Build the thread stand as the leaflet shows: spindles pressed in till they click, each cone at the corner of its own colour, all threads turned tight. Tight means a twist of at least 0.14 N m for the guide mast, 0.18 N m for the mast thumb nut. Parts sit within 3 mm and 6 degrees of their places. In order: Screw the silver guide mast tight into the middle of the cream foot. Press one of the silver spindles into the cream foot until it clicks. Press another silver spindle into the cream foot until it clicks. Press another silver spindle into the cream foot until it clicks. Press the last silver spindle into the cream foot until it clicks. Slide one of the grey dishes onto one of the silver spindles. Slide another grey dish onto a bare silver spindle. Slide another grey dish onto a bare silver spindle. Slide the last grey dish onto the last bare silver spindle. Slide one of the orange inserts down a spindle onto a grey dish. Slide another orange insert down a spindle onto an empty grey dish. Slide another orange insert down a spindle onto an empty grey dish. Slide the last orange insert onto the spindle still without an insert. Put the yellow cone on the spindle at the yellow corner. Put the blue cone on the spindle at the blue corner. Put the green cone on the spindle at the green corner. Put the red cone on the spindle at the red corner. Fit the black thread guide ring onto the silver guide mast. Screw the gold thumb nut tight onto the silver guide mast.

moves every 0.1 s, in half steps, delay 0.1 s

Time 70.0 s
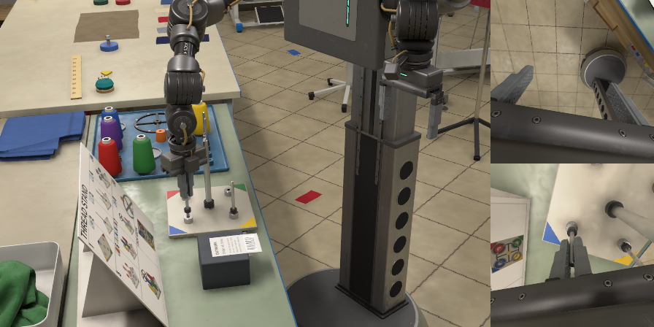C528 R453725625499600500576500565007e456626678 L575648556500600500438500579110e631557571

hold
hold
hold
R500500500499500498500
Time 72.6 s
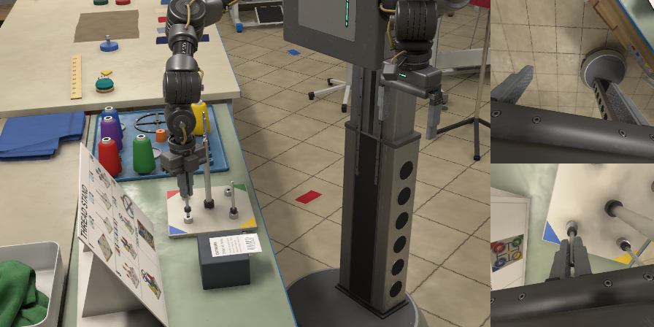C528 R454725625500600500576500564007e456625679 L574648556500600500438500579110e631557571

R500512500
R501514502
R501512502
R501512502
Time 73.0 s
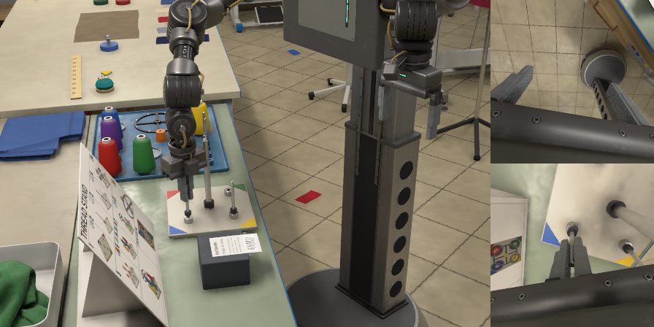C528 R454727625500600500577500564007e456627678 L575648556500600500438500579110e631557571

R501510502
R501512502
R501518502
R501522502
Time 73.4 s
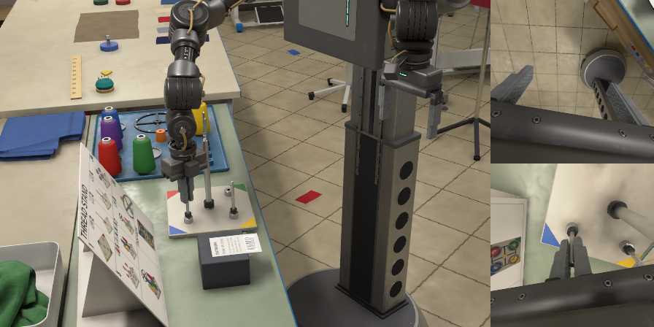C528 R454728625500600500576500564007e457628678 L575648556500600500438500579110e631557571

R497502499500500500500
R500500500
hold
hold
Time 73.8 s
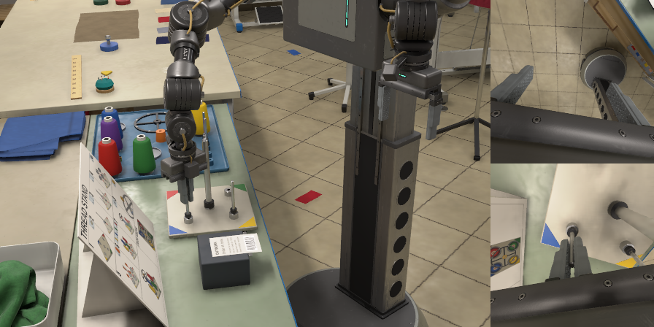C528 R454729625500600500576500564007e457629678 L574648556500600500438500579110e631557571

hold
hold
hold
R501498502
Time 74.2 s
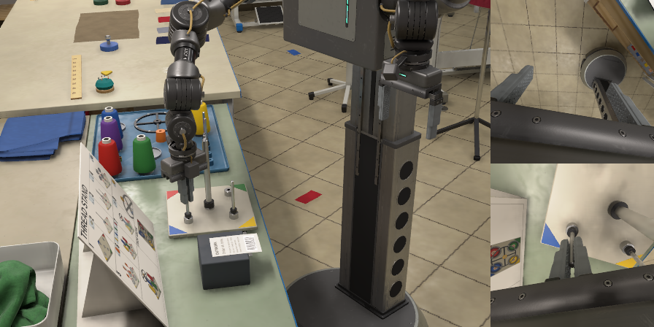C528 R454729625500600500576500564007e457629678 L574648556500600500438500579110e631557571

hold
hold
R501496502
hold
hold
R501498502
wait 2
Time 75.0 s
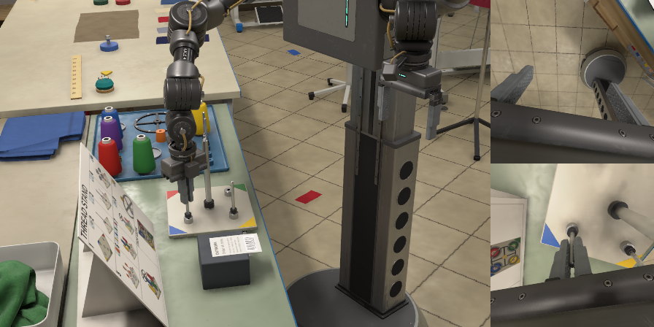C528 R454729625500600500576500564007e457629678 L574648556500600500438500579110e631557571

hold
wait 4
R501500502500500500523
hold
hold
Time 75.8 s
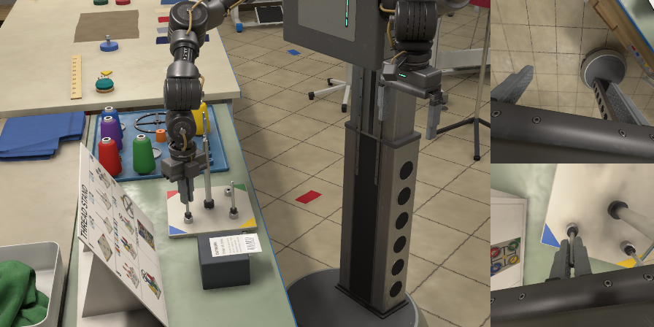C528 R454729625500600500577500564009e457629678 L574648556500600500438500579110e631557571

hold
R500492500
R500468500
R498440501
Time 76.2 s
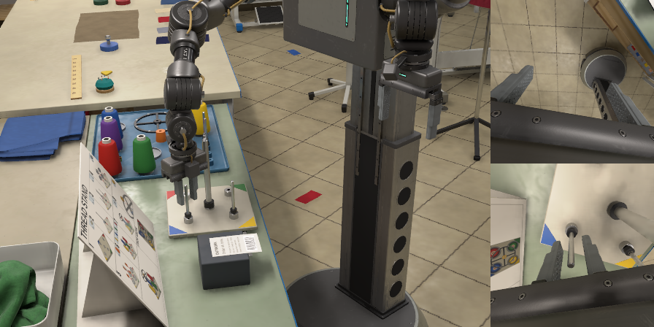C528 R454729625500600500576500564030e457628678 L574648556500600500438500579110e631557571

R499420503
R500418509
R499428522502500499500
R496444537
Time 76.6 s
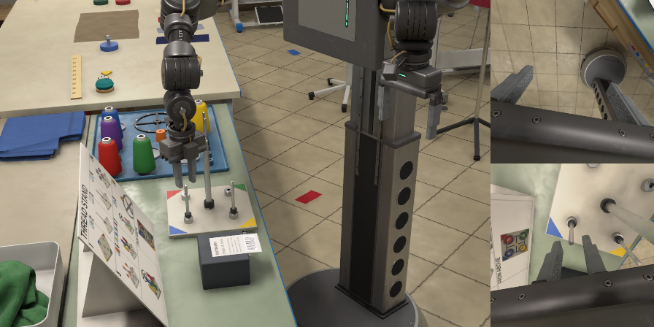C528 R454714626500600499576501564030e452619681 L574648556500600500438500579110e631557571

R497460552
R497470567
R495482588e447474569
R494492601e448464575
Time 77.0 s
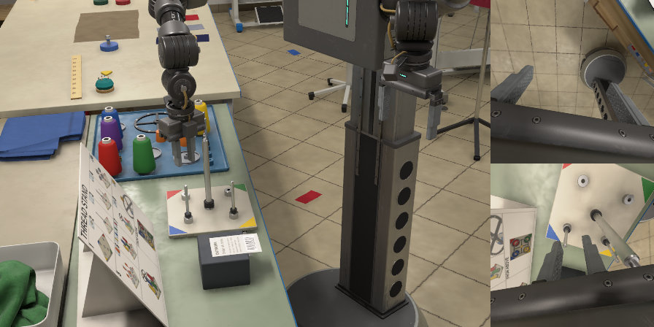C528 R453705636500600500577500564030e443612691 L575648556500600500438500579110e631557571

R494502612e450476585
R498510615e454496590
R499516616e458504593
R499516616
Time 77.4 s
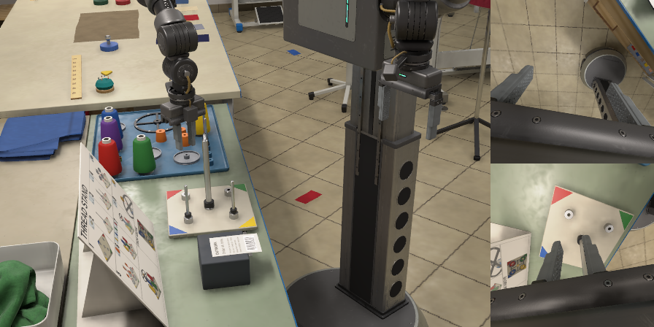C528 R452704657500600500577500564030e433608708 L575648556500600500438500579110e631557571

R503520617
R509518614
R515518614
R518516615
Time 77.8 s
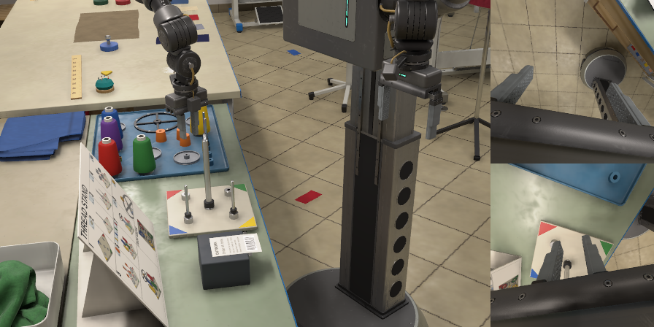C528 R453708681500600500577500564030e426610728 L574648556500600500438500579110e631557571

R518514615
R517514613
R515512614
R513510614
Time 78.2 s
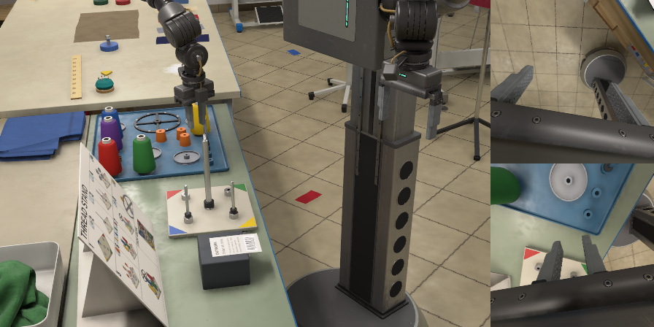C528 R456711702500600500577500564030e425613748 L574648556500600500438500579110e631557571

R513510608
R512508597
R509506575
R506504550
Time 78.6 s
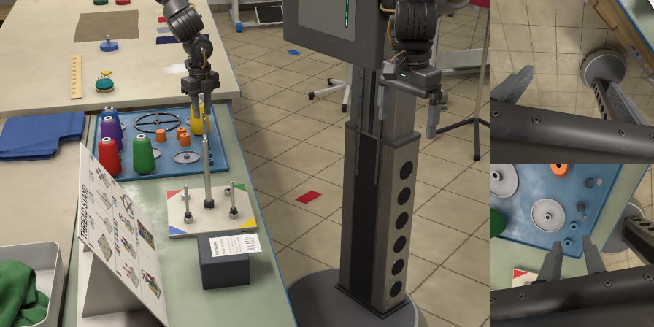C528 R459713727500600500577500564030e428616771 L574648556500600500438500579110e631557571

R503502523
R501500506
hold
hold
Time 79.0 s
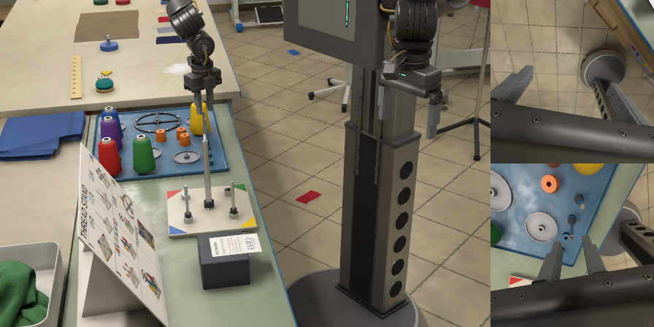C528 R460713734500600500577500564030e430616779 L574648556500600500438500579110e631557571

R498526501
R498550501
R498564501
R500560500
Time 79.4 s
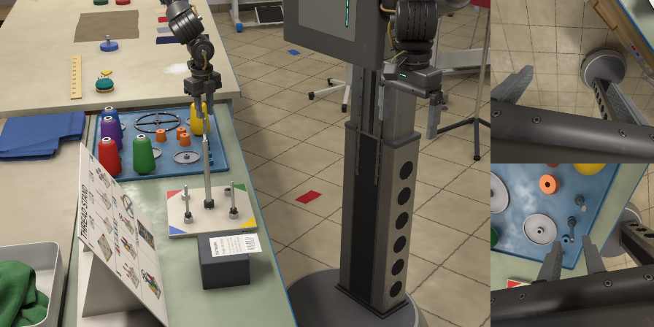C528 R460717734500600501577500564030e431620779 L575648556500600500438500579110e631557571

R500548500
R500534500
R500520500
R502512499
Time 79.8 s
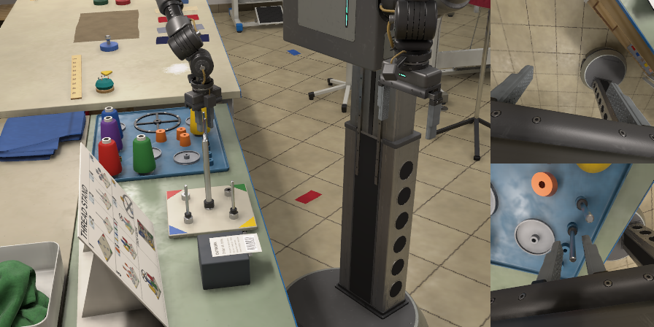C528 R459729734500600501577499564030e431626778 L574648556500600500438500579110e631557571

hold
hold
hold
R500500500500500500470
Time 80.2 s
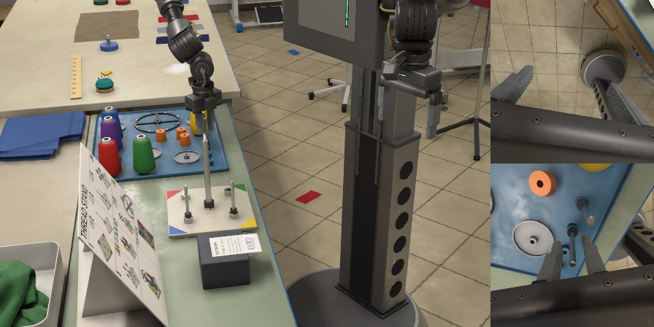C528 R459730734500600500577500564030e431627778 L574648556500600500438500579110e631557571

hold
hold
hold
hold
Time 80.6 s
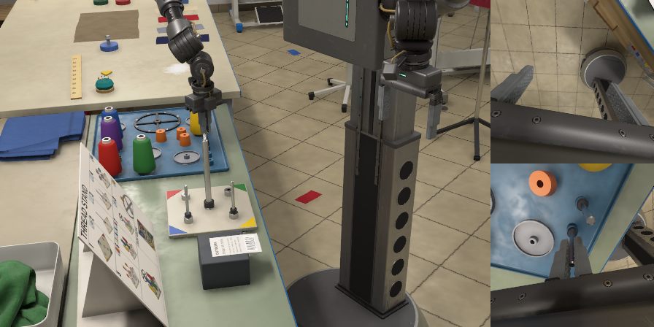C528 R459730734500600500577500564007e431627778 L574648556500600500438500579110e631557571

hold
R500486500
R500464500e495472498
R500446496
R502442486
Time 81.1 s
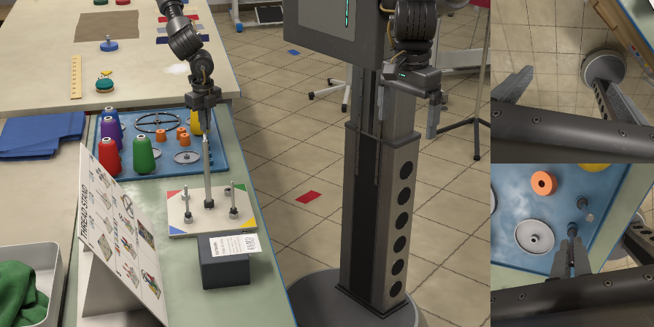C528 R459727733500600500577500564007e431625778 L574648556500600500438500579110e631557571

R506448469
R511458449502502499500
R514468428
R520476411
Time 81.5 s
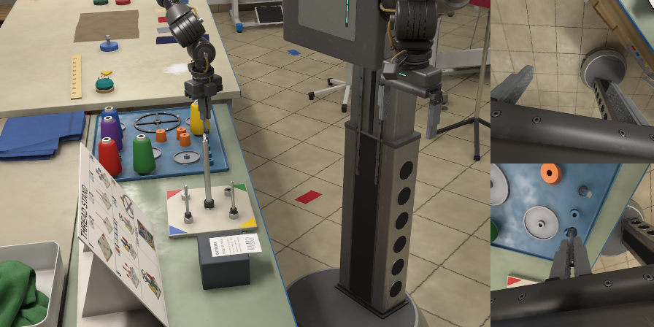C528 R460717729500600500577500564007e428619771 L575648556500600500438500579110e631557571

R524484400500500500500
R528488396e494490363
R531490392498502501500
R532494394
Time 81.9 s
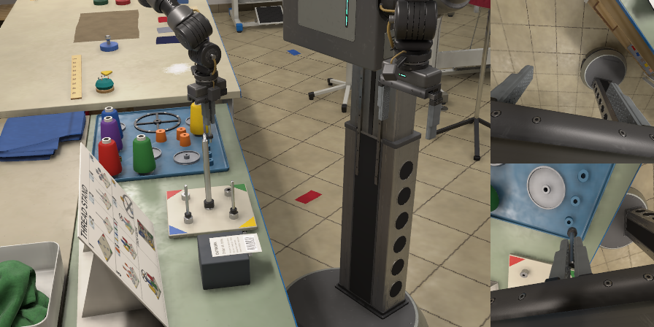C528 R465713708500600501577499564007e425617744 L574648556500600500438500579110e631557571

R533498396
R535502395
R534510398
R532518399500502500500e540514402
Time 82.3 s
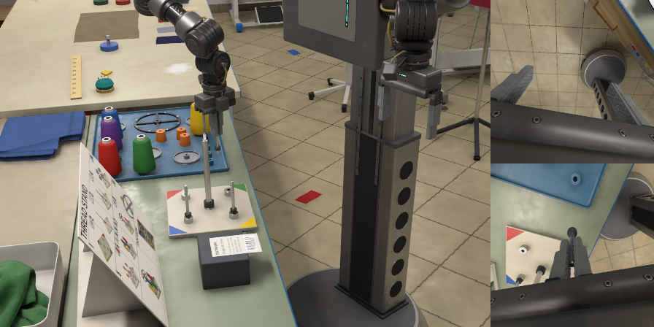C528 R472712686500600500578500563007e429617719 L574648556500600500438500579110e631557571

R528526405e539516415
R521534414e539526430
R515538430e532528449
R509532450
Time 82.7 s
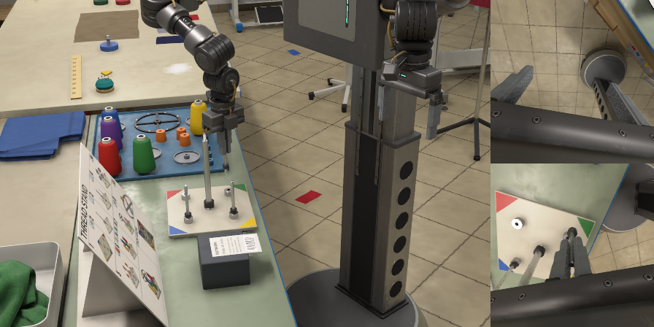C528 R477716668500600501578499562007e437621701 L575648556500600500438500579110e631557571

R503522472
R501510488
hold
hold
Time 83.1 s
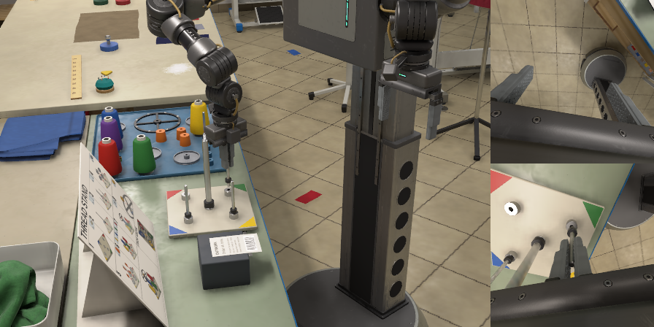C528 R479722659500600501578500562007e441625696 L574648556500600500438500579110e631557571

hold
R498500501
R498504501
R498508501
R498510501
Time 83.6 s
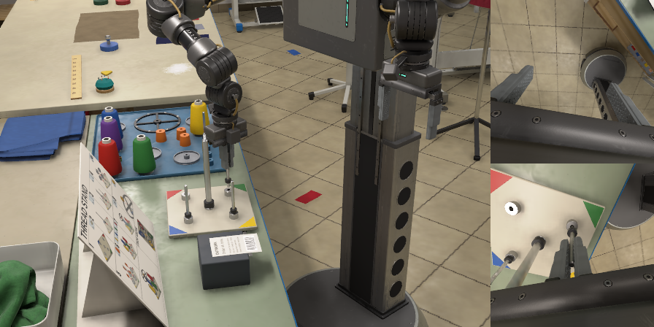C528 R479723659500600500578500562007e441625696 L574648556500600500438500579110e631557571

R500510500
R500512500
R500512500
R500512500
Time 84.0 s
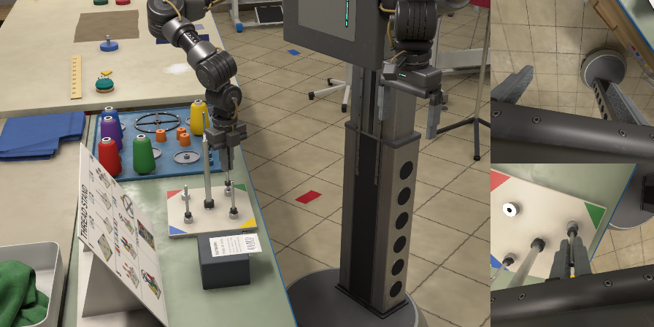C528 R479725659500600500578500562007e441627696 L574648556500600500438500579110e631557571

R500512500
R501510502
R501510502
R500512500
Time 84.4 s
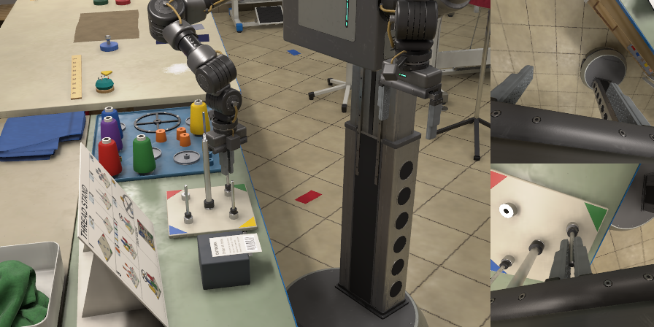C528 R479727659500600500578500562007e442629696 L574648556500600500438500579110e631557571

R500512500
R500516500
R498522501
R497500499
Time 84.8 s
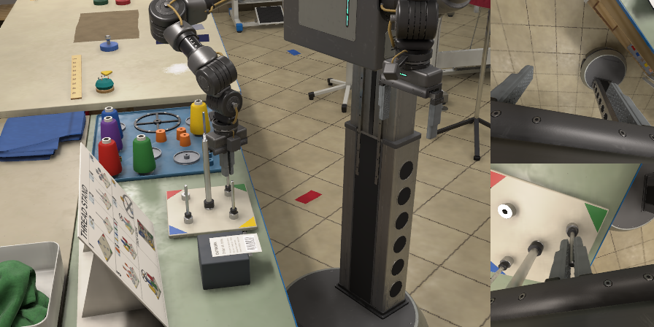C528 R479728659499600500578500562007e442629696 L575648556500600500438500579110e631557571

hold
hold
hold
hold
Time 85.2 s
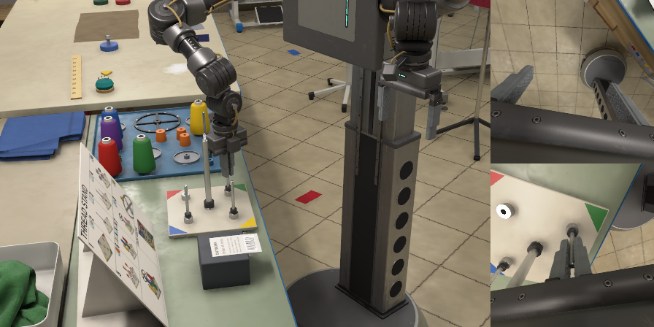C528 R479729659500600500578500562007e442630697 L574648556500600500438500579110e631557571

hold
R498494501
hold
hold
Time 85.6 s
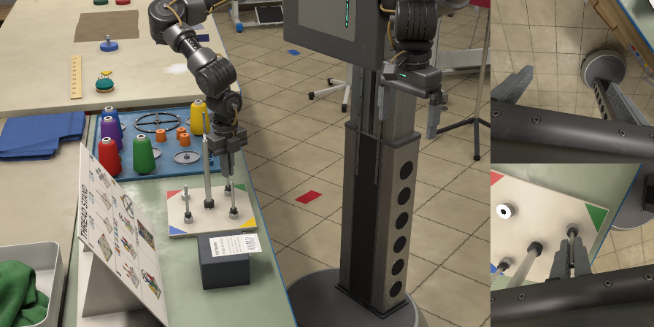C528 R479729659500600500578500562007e442630697 L574648556500600500438500579110e631557571

R498492501
hold
hold
R500500500
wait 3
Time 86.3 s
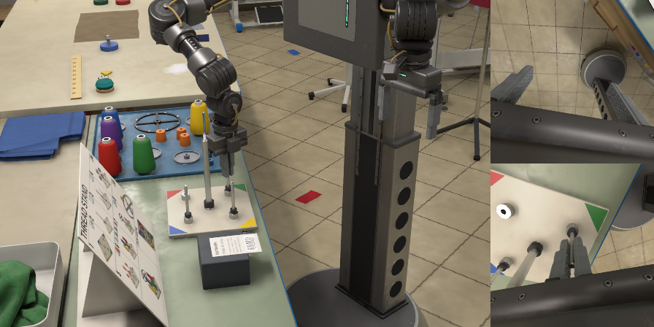C528 R479729659500600500578500562007e442630696 L575648556500600500438500579110e631557571

R500500500500500500523
hold
hold
hold
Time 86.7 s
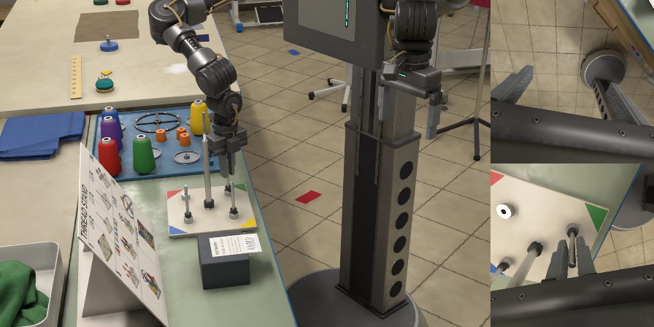C528 R479729659500600500578500562021e442630696 L574648556500600500438500579110e631557571

R501500502
hold
R501488502
R498460501
R497438499
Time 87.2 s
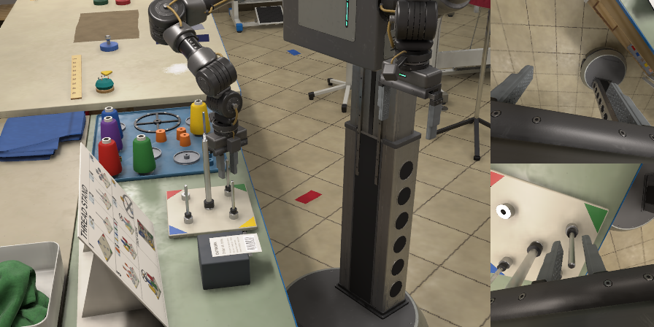C528 R479728659500600500578500562030e442630697 L574648556500600500438500579110e631557571

R498432501
R498440510
R495454524
R490468548
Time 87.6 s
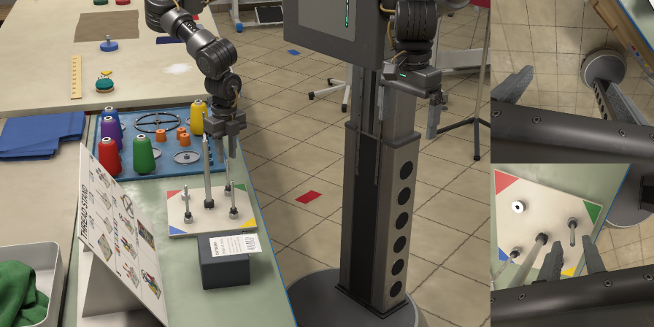C528 R479716660500600500578500562030e439621697 L575648556500600500438500579110e631557571

R482482578e465480559
R476490600
R475496612
R473500612
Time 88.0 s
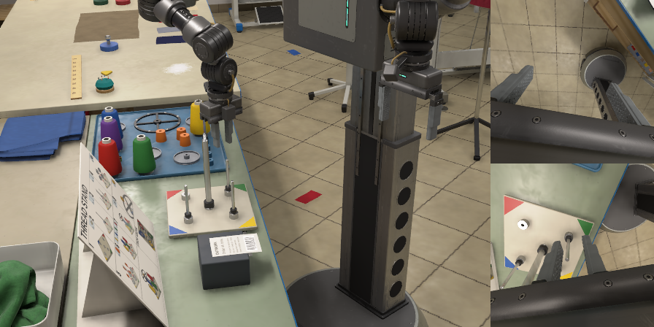C528 R475711674500600500578500562030e433617708 L575648556500600500438500579110e631557571

R473504612500498500500
R472506611
R472506611e481500620
R472506611
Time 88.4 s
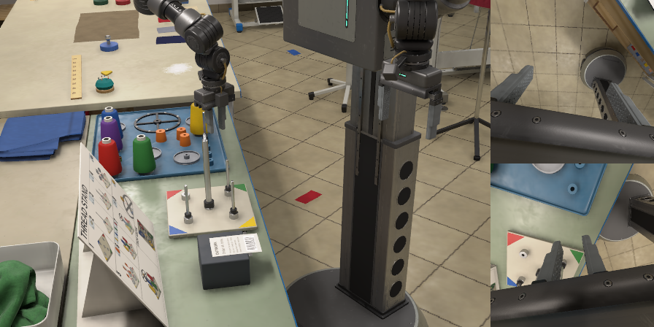C528 R471711694500600500578501563030e426618731 L574648556500600500438500579110e631557571

R472506611502498499500
R471508613
R470506611
R471506609
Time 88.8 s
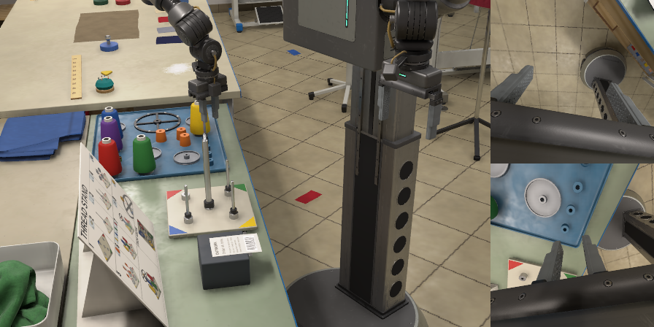C528 R464713719500600500577500564030e426618759 L574648556500600500438500579110e631557571

R476504600
R480502589
R486500567
R490500542
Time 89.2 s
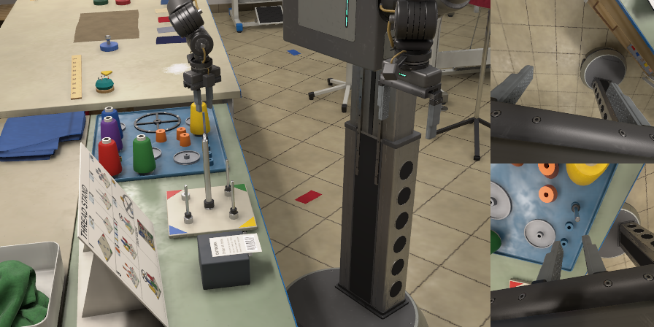C528 R459713738500600500577500564030e435617789 L574648556500600500438500579110e631557571

R495500518
R497500503500498500500
hold
R500500500500500500500
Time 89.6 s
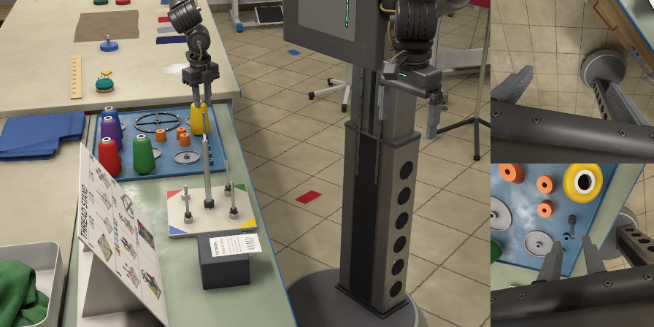C528 R457713746500600500577500564030e439616797 L574648556500600500438500579110e631557571

R501508502
R500532500e494510487
R501554497e490520482
R499562498e494528481
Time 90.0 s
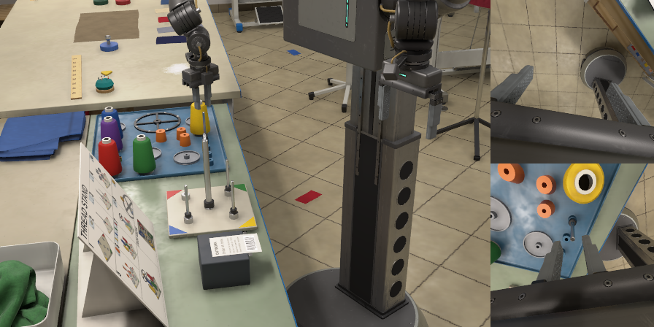C528 R458716746500600500577500564030e439617796 L575648556500600500438500579110e631557571

R500556500e497528484
R500544500
R501530502
R501516502
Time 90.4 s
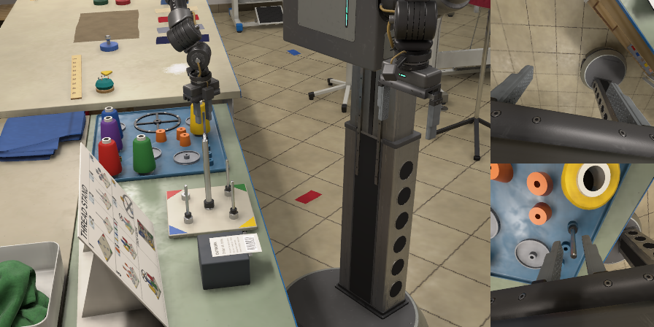C528 R457728746500600501577499564030e437622792 L574648556500600500438500579110e631557571

R500508500
hold
hold
R500500500500500500470
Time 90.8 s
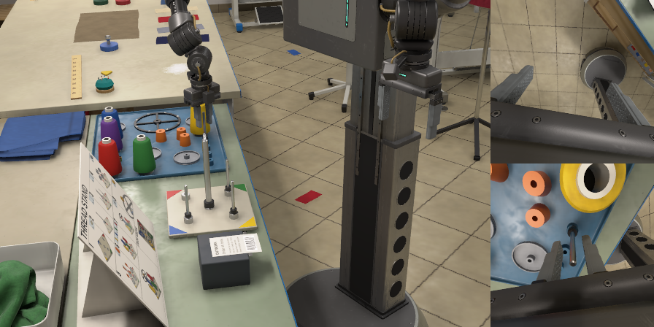C528 R457730746500600500577500564030e437624792 L574648556500600500438500579110e631557571

hold
hold
hold
hold
hold
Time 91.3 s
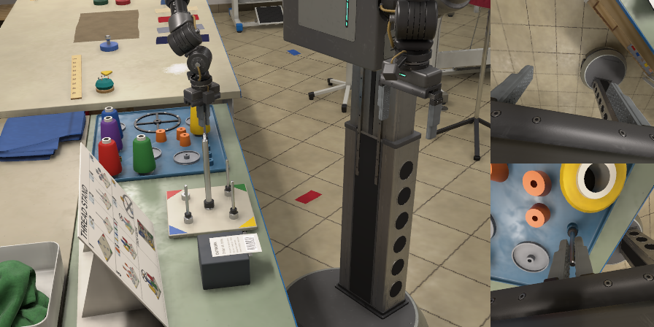C528 R458730746500600500577500564008e437624792 L574648556500600500438500579110e631557571

R500498500
R500480500
R499456498
R499442492
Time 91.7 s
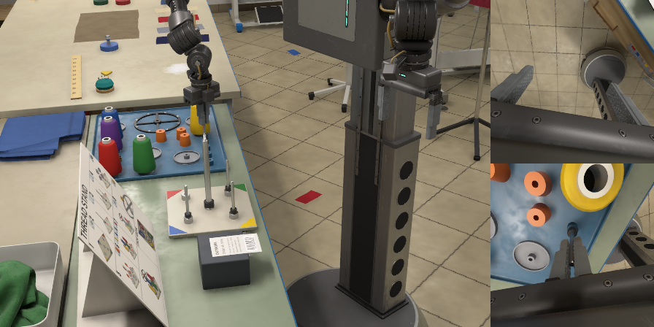C528 R457729746500600500577500564007e437623793 L574648556500600500438500579110e631557571

R499444483
R495452469
R492458453
R487464431
